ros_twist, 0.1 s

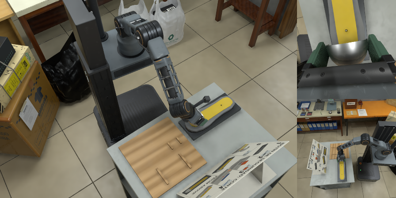R 167 -533 105, 58 8 -81, 13 -99 -1, 89. Base. Camera -309 -1135 1301, 21 54 -81, 90 -43 -5

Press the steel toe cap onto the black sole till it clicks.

twist: {linear: {x: 0.001, y: 0.001, z: -0.087}, angular: {x: -0.08, y: 0.10, z: 0.01}}
gripper: {position: 0.071}
cmd_vel: {linear: {x: 0.000, y: 0.000}, angular: {z: 0.00}}
